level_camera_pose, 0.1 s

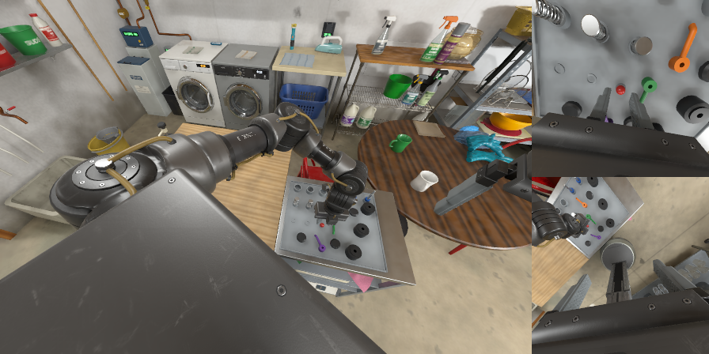R 303 229 81, 0 100 0, 75 0 -67, 110. L 237 687 289, 0 100 0, 99 0 -11, 33. Base. Head 42 53. Camera 1588, 0 80 60, 100 0 0
R576557270500600500575500433110 L559672322500600500599500489033 B500500500 E500500

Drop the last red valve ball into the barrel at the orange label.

L559674322
